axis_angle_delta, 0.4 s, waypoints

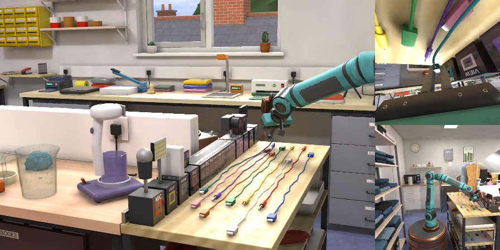R 738 -213 52, 59 -38 -71, 53 85 -1, 14. Base. Camera -344 1385 471, 68 -70 -19, -72 -69 -3

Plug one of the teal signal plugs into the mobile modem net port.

position: -1.4 -2.5 3.6; rotation: 0.00 -0.01 1.00 29.0; gripper: 0.0
base: 0.0 0.0 0.0
